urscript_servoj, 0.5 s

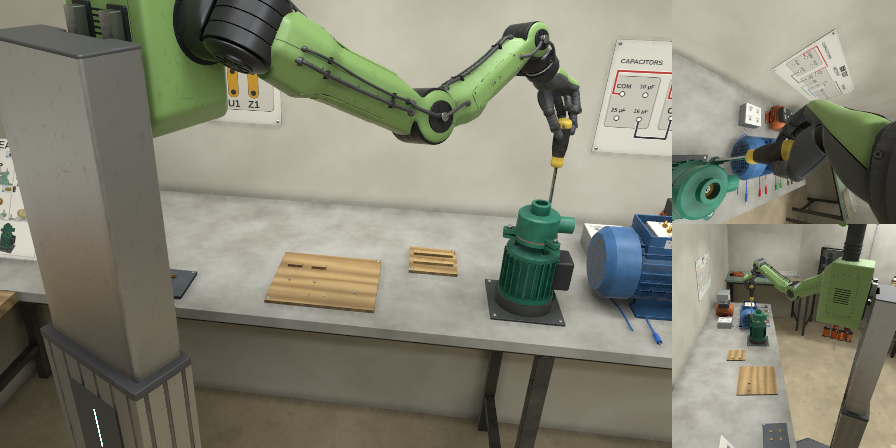R joints 53 23 61 -75 -16, 696 -444 387, -4 -40 -91, 100 -10 0, 24, tips 15 26 124, 24 65 125, 6 65 125, -10 43 56. Torso joints 924. Base. Camera -530 -760 767, 72 52 -46, 60 -80 2
servoj([0.9315, 0.4057, 1.0578, -1.3070, -0.2854])
rq_move(192)
set_thumb([0.015, 0.026, 0.124])
set_index([0.024, 0.065, 0.125])
set_middle([0.006, 0.065, 0.125])
set_ring([-0.010, 0.043, 0.056])
set_torso([0.924])
set_base([0.000, 0.000, 0.0000])

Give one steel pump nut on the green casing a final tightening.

servoj([0.9341, 0.4064, 1.0439, -1.3027, -0.2763])
rq_move(232)
set_thumb([0.016, 0.042, 0.120])
set_index([0.022, 0.057, 0.123])
set_middle([0.006, 0.058, 0.122])
set_base([0.000, 0.000, 0.0003])
